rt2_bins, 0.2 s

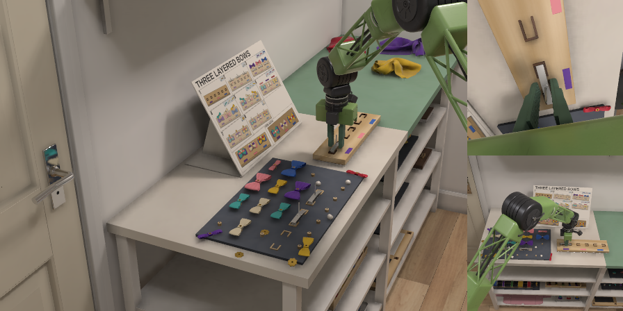R 943 -236 28, -1 -3 -100, -90 -44 2, 20. Base. Camera -325 1056 910, 72 -52 -45, -60 -80 -3

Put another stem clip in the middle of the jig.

0 128 129 147 128 128 128 206 128 128 128
